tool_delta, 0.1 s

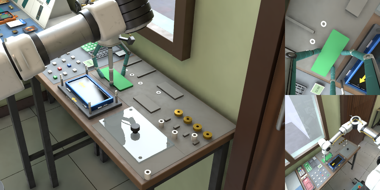R -107 771 1158, 0 100 0, -81 0 -58, 67, tips 0 -47 199, 30 19 199, -31 19 199. Base. Camera 782, 0 59 81, 100 -1 0

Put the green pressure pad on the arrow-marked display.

R501499498500500500485t500508499i497493499m504493499 B500500500
